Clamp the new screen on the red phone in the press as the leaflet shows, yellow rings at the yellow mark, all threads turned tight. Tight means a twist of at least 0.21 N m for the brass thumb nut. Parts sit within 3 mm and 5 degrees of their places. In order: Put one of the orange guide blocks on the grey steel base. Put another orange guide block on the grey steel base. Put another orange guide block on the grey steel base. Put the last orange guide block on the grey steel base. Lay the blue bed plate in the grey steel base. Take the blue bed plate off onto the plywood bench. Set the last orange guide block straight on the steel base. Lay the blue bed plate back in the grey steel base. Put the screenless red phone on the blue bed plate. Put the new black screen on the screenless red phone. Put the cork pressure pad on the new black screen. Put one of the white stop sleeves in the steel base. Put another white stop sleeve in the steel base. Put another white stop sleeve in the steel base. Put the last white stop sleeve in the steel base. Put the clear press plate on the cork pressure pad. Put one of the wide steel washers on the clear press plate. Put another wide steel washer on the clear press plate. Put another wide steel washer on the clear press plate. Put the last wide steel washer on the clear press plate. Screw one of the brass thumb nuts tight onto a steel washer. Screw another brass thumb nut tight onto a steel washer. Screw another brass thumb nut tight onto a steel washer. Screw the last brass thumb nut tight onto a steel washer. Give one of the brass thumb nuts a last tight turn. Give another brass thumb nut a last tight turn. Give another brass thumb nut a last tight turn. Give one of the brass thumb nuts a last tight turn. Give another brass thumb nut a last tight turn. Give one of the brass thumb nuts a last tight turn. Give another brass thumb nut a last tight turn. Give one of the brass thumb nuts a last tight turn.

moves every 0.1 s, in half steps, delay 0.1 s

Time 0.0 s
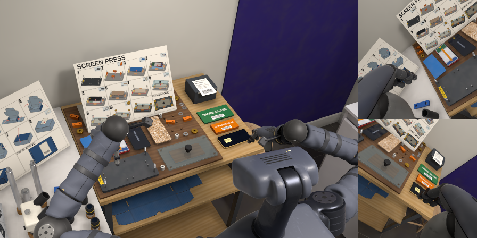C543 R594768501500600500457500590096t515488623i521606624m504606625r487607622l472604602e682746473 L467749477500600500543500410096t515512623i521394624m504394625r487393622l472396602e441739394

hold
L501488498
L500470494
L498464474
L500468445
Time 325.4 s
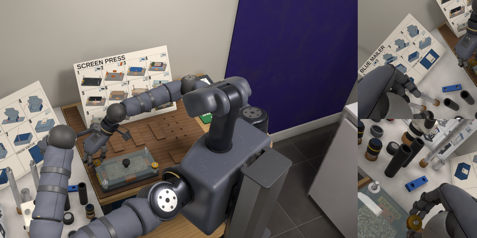C543 R446811515501600500413501450021t513528624i524563625m506564625r490541558l479540553e533754571 L431748462501600500555499416014t515473624i515433625m506457574r490460566l479461560e444733369

R500500500500580500500
R500500500502584501500
R500500500502592501500t504510498i499494498r499501499l500501499
R500500500500604500500e452518453
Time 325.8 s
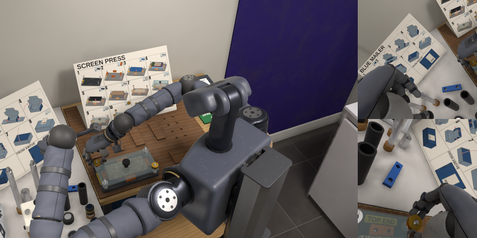C543 R446811515500600500400500510021t512528624i524563625m506565625r490541557l478541552e530756568 L431748462501600500555499416014t515473624i515433625m506457574r490460566l479461560e444733369

R500500500500612500500
R500500500503614499500t507510498r500501499e435518425
R502500501503586499500
R501500498501542498500
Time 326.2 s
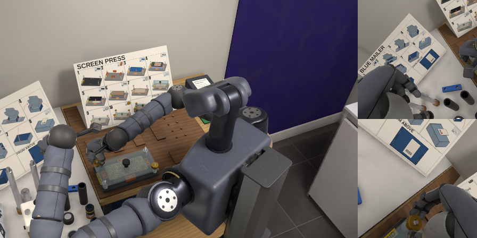C543 R446811515500600500433500575020t513528624i524563625m506565625r490542556l478542551e519760556 L431748462501600500555499416014t515473624i515433625m506457574r490460566l479461560e444734369

R502500501501512498500
hold
hold
Rt503505499i499498499m500497499
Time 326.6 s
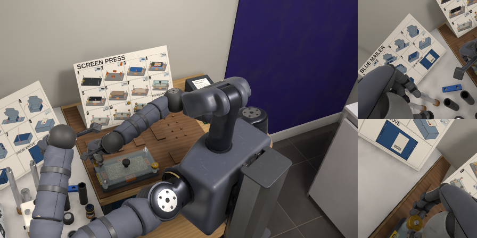C543 R446811515500600500437500578021t513528624i524563625m506565625r490543556l478542551e518760554 L431748462500600500555499416014t515473624i515433625m506457574r490460566l479461560e444734369

Rt499500500i500501500m500501500
Rt500498500i500502500m500502500
Rt500497500i500503500m500503500
Rt501496500i500503500m500504500
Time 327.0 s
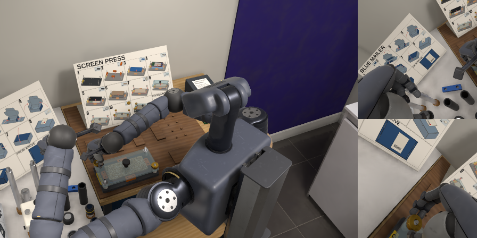C543 R446811515500600500437500578025t513526624i524565625m506567625r490543556l478542551e518760554 L431748462501600500555499416014t515473624i515433625m506457574r490460566l479461560e444734369

Rt501494500i500508500m500506500r500499502l500499502
Rt502495500r500499504l500499503
Rr500497505l501497504
Ri499502500r500499506l501499505
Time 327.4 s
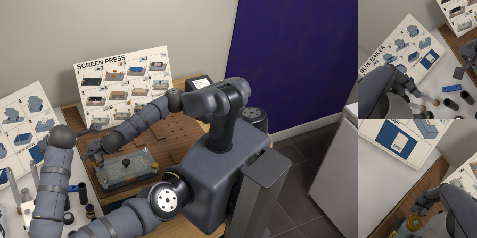C543 R446811515500600500438500578037t514521624i524573625m506573625r490541559l478540554e518760554 L431748462501600500555499416014t515473624i515433625m506457574r490460566l479461560e444734369

hold
R500498500r500500504l500500503
R500496500
R503490502r500500502l500500502
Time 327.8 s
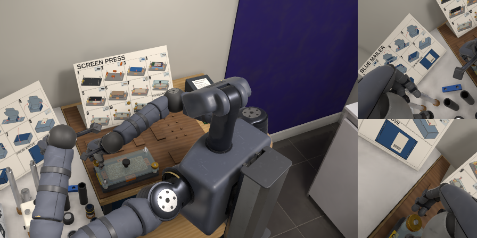C543 R446811515500600500438500578038t515520624i523573625m506573625r490540565l478539558e518760554 L431748462501600500555499416014t515473624i515433625m506457574r490460566l479461560e444734369

R507480504
R519480522r500500501
R539490546499502502500
R558500565497504501500e555496561
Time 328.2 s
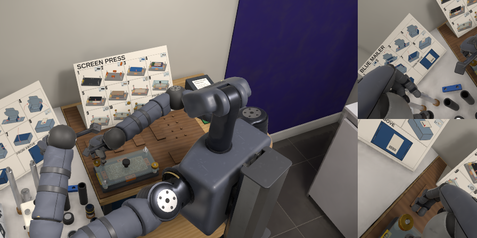C543 R450807520500600500438500578038t515520624i523573625m506573625r490540566l478539559e522759560 L431748462501600500555499416014t515473624i515433625m506457574r490460566l479461560e444734369

R569502577497506501500e571496569
R572500582499506502500e581498569
R574500583498506503500e589500565
R573500582e598494563
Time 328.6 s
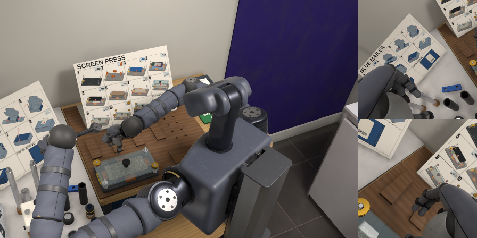C543 R465807537498600499441500581038t515520624i523573625m506573625r490540566l478539559e539758574 L431748462501600500555499416014t515473624i515433625m506457574r490460566l479461560e444733369

R573500582499504502500e600490555
R574500583499506502500
R574500583497506501500
R572500582496506502500
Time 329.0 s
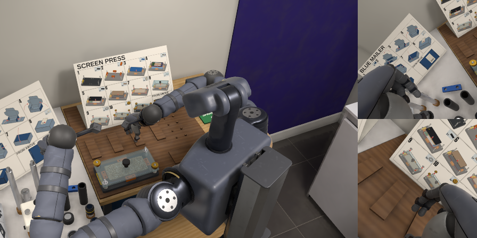C543 R481808555496600497444500583038t515520624i523573625m506573625r490540566l478539559e562757585 L431748462501600500555499416014t515473624i515433625m506457574r490460566l479461560e444734369

R572500582498506503500e615484522
R572500582e614478514
R572500582499504502500e615482505
R572500582498506503500e612484495
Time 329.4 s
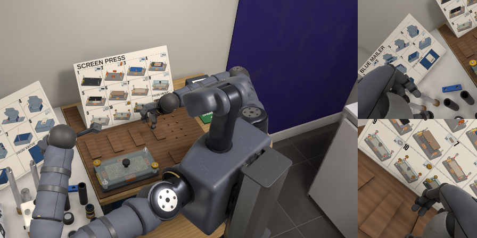C543 R497808572494600496447500585038t515520624i523573625m506573625r490540566l478539559e587753588 L431748462501600500555499416014t515473624i515433625m506457574r490460566l479461560e444733369

R574500583498506503500e605482486
R574500583499506502500e602480481
R574500583499506502500e593482476
R572500582498506503500e588478472
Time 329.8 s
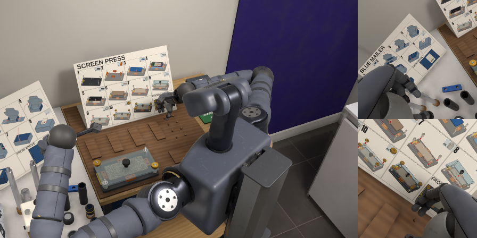C543 R513808590492600495451500587038t515520624i523573625m506573625r490540566l478539559e609749584 L431748462501600500555499416014t515473624i515433625m506457574r490460566l479461560e444733369

R572500582498506503500
R571500584499504504500
R570500586501504503500
R553500591499506502500
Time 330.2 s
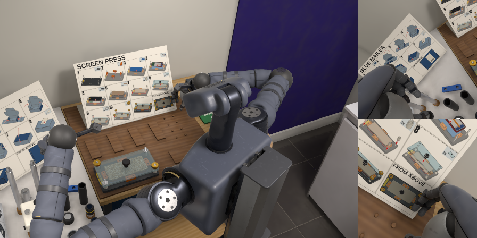C543 R528808609489599494454500589038t515520624i523573625m506573625r490540566l478539559e624745577 L431748462501600500555499416014t515473624i515433625m506457574r490460566l479461560e444733369

R526500597499504502500
R493502589
R459504569
R450508546
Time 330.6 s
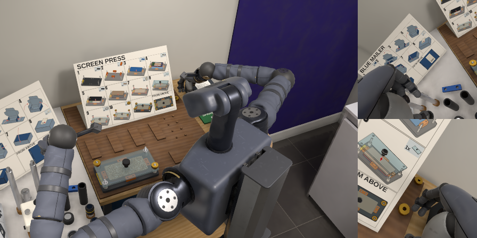C543 R528808627488599493455501589038t515520624i523573625m506573625r490540566l478539559e619747580 L431748462500600500555499416014t515473624i515433625m506457574r490460566l479461560e444733369

R462512528
R478512514
hold
hold
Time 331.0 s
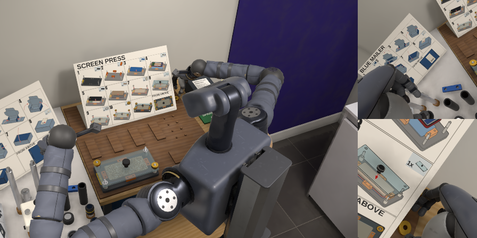C543 R522810631488599494455500589038t515520624i523573625m506573625r490540566l478539559e613749582 L431748462500600500555499416014t515473624i515433625m506457574r490460566l479461560e444733369

hold
R500504500499502502500
R500528500493502514500
R502552501489500527500
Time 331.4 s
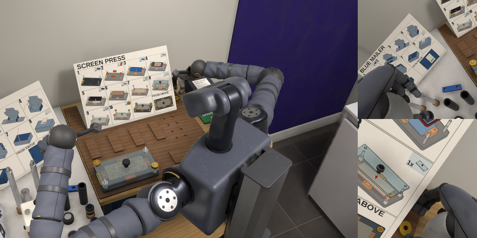C543 R522813631484598492456500590038t515520624i523573625m506573625r490540566l478539559e614749582 L431748462501600500555499416014t515473624i515433625m506457574r490460566l479461560e444733369

R506550502491500521500
R504532501
R498518499
R497512498e496496502
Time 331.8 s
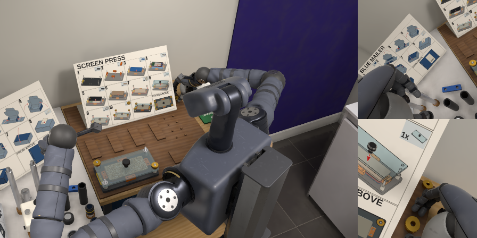C543 R522820631475596488456500590038t515520624i523573625m506573625r490540566l478539559e615751581 L431748462500600500555499416014t515473624i515433625m506457574r490460566l479461560e444733369

R500508500
R502502501
hold
Rm500501500
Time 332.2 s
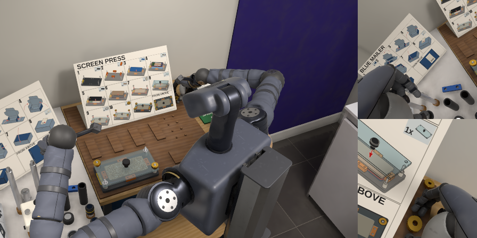C543 R522821631475596488456500590038t515520624i523573625m507573625r490540566l478539559e614751582 L431748462500600500555499416014t515473624i515433625m506457574r490460566l479461560e444734369

Rt500504500i500497500m500497500
Rt500505500i500496500m500496500
Ri500496500
Rt500504500i500496500m500496500
Rt500504500i500496500m500496500
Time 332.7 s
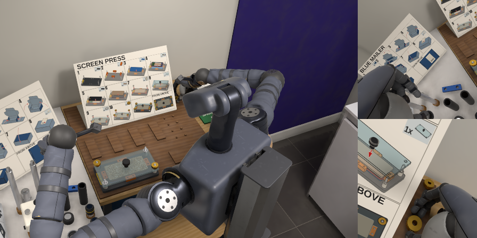C543 R522821631475596488456500590029t515525624i523569625m507569625r490540566l478539559e614751582 L431748462500600500555499416014t515473624i515433625m506457574r490460566l479461560e444734369

Ri500496500m500496500
Rt500504500i500496500m500496500
Rt500499500i500496500m500499500
Rt500503499i500499500
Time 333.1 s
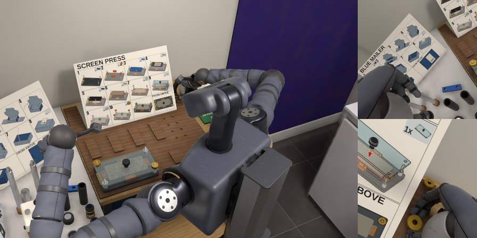C543 R522821631475596488456500590024t515527625i524565626m507566625r490540566l478539559e615751582 L431748462500600500555499416014t515473624i515433625m506457574r490460566l479461560e444734369

Rt501510498i500497499m499497499r500500498l501500498
Rt502517495i499494498m499494498r500500497
Rt502517495i499493497m499493497l501500497
R500500500i499491497m500491497r500500497
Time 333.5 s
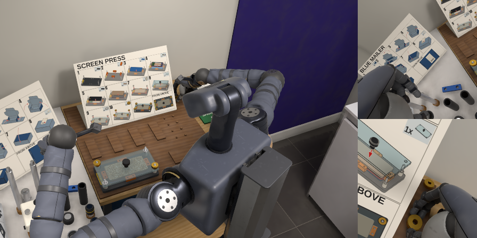C543 R522821631475596488456500590021t515530624i524565625m506566625r490540563l479539557e614751582 L431748462501600500555499416014t515473624i515433625m506457574r490460566l479461560e444734369

R501486498r500500497l501500498
R505470496500498500500l500500498
R519458486502488501500t501515496r500500497l500500498
R537458470500478500500
